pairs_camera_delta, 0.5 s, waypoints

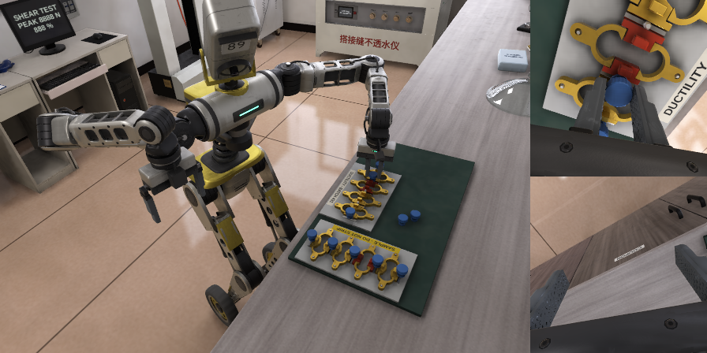R -196 61 878, 8 77 63, 74 -47 48, 110. L 357 -11 1269, 8 77 63, -93 -17 33, 26. Base. Camera 881, -8 -77 -63

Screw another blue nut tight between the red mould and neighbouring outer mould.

R: position x=+0 y=+0 z=+0 | L: position x=+1 y=+0 z=+1 rotation rx=+5.6 ry=+52.2 rz=+42.6 grip=-26 | base forward=+0 left=+0 turn_left=+0.0
